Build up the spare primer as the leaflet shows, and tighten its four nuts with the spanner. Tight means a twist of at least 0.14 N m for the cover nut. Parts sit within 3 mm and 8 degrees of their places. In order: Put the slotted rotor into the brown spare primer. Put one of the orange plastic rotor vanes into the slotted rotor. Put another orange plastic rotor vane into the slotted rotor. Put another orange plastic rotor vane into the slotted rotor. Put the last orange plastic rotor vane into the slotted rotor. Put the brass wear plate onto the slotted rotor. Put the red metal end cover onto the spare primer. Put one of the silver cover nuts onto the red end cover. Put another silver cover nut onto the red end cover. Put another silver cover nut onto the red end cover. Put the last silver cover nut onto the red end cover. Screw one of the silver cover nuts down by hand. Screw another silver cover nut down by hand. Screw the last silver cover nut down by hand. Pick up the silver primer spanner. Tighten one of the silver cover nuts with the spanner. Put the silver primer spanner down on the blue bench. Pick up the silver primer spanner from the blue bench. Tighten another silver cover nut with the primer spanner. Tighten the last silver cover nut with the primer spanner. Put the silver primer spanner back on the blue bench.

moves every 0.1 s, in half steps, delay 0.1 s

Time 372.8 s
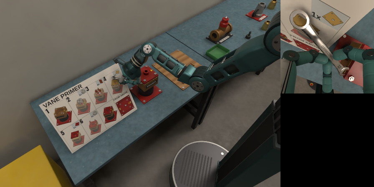C552 R480694422477596516580509559008t500492635i518510637m493504637e561653388

Ri496498497m503498498
hold
R504490492
R508476482
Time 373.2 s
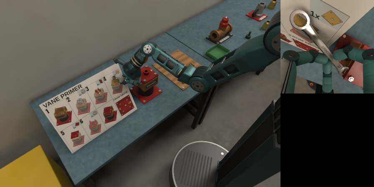C552 R480694422478596516580509559008t500492636i518510637m493504637e562653388

R521472469
R538480458t500501499
R549492454i495497497
R554504457m503498497
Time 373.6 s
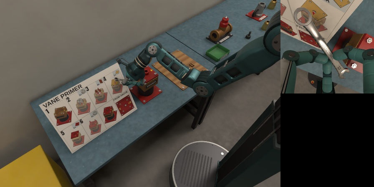C552 R487690414477596516580509559008t500492636i518510637m493504637e568657383

R552512472499496498500t500502499m504498497
R546516492499490496500
R551522507495482493500i494497496
R567530514494476489500
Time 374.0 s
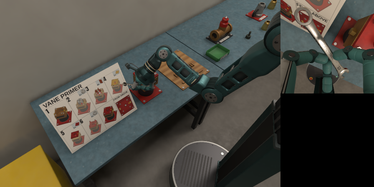C552 R499693411479597513576508565008t500492636i518510637m493504636e576661380

R578536516493472488500
R585540516493470488500
R581548513495468487500
R574558511497468486500
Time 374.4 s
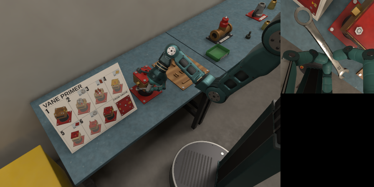C552 R516702414485599505560505580008t500492636i518510637m493504636e581662381

R559570510496468484500
R546580509496468484500
R531582508499470485500
R518580504500472487500
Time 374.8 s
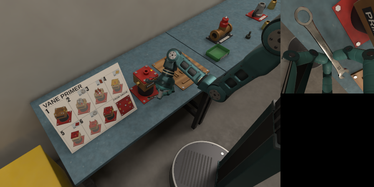C552 R527719416495600500540502592007t500492636i518510637m493504636e582661383

R509564501501480491500
R504544500500488494500
R500524500501494497500
hold
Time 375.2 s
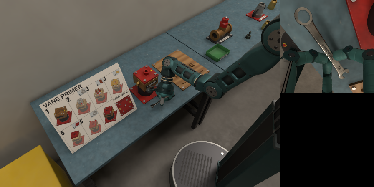C552 R529729416500600500529500596007t500492636i518510637m493504636e578660385

R500500500500500500500t500501499i496497497m503498498
hold
hold
R500508500
R500520500
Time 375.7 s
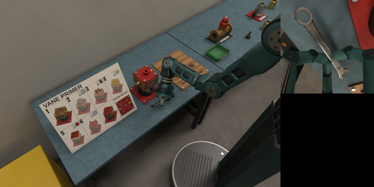C552 R529730416500600500529500596008t500492635i518510637m493504636e578660386

R500524500
R500522500
R500518500
R500514500i495497496m503498497
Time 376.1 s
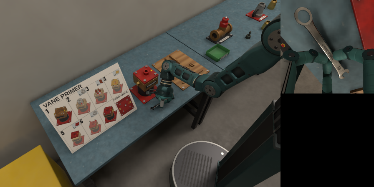C552 R529735416500600500529500596008t500492635i518510637m493504636e577659387

R500512500t500502499i494497496m504498497
R500510500
R500508500
R500508500
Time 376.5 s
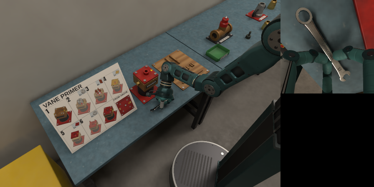C552 R529737416500600500529500596007t500492635i518510637m493504636e577659387

R500508500
R500506500
R500506500
R500506500
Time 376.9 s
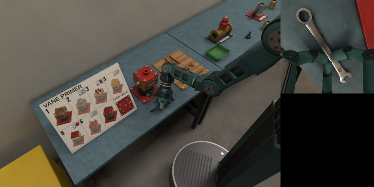C552 R529739416500600500529500596008t500492635i518510637m493504636e576659387

R500506500
hold
hold
hold
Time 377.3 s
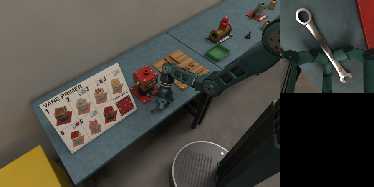C552 R529739416500600500529500596008t500492635i518510636m493504636e576659387

hold
R500500500
R500494500
R500486500
R500478500
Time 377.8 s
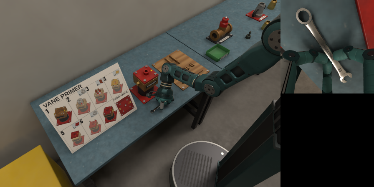C552 R529738416500600500529500596008t500492635i518510637m493504636e577659387

R500470500
R500468500
R500478500
hold
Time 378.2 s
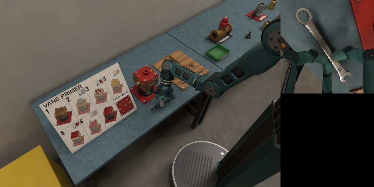C552 R529732416500600500529500596008t500492635i518510637m493504636e578660386

hold
hold
R500474500
R500450500
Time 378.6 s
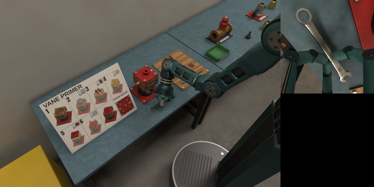C552 R528730416500600500529500596008t500492635i518510637m493504636e578660386

R502446499
R502456499
R500474500
hold
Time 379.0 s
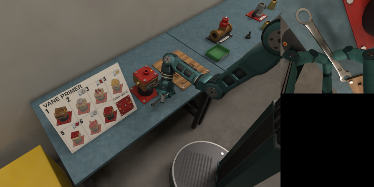C552 R529721416500600500529500596008t500492635i518510637m493504636e579660385

hold
hold
R500498500
R500488500e500490500
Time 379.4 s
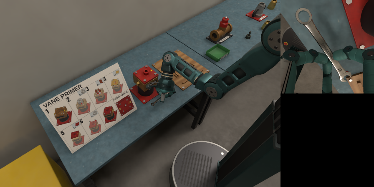C552 R529721416500600500529500596008t500492635i518510637m493504636e579660385

R500474500e500474500
R500466500e500464500
R500470500e500468500
R500484500e500482500
